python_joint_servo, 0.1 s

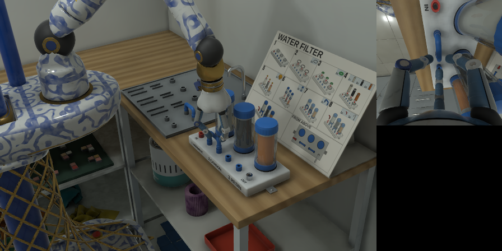R joints 24 43 -31 105 39 40 -47, 392 -336 94, 8 0 -100, 86 -51 6, 30, tips 0 -22 146, 20 11 146, -20 12 146. Torso joints 584. Base. Camera -135 -1278 782, 36 77 -52, 89 -45 -6
arm.servo_j([0.415, 0.748, -0.534, 1.835, 0.674, 0.696, -0.824])
arm.gripper.move(0.030)
arm.move_thumb(0.000, -0.022, 0.146)
arm.move_index(0.020, 0.011, 0.146)
arm.move_middle(-0.020, 0.012, 0.146)
torso.move(0.584)
base.move(0.000, 0.000, 0.000)

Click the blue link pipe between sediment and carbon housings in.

arm.servo_j([0.404, 0.728, -0.549, 1.832, 0.654, 0.720, -0.807])
arm.move_thumb(0.000, -0.023, 0.146)
